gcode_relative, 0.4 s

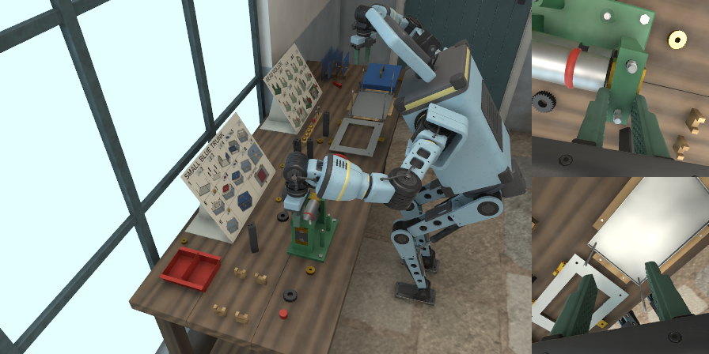R 432 -298 255, 0 0 -100, -57 -82 0, 50. L 416 672 142, -1 -1 -100, -1 100 -1, 23. Base. Camera 90 1572 1083, 33 -71 -62, -92 -37 -7

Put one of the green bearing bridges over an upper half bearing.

T2 G91 G1 X-0.1 Y-0.1 Z-1.6 A0.0 B0.0 C0.0 S38.1
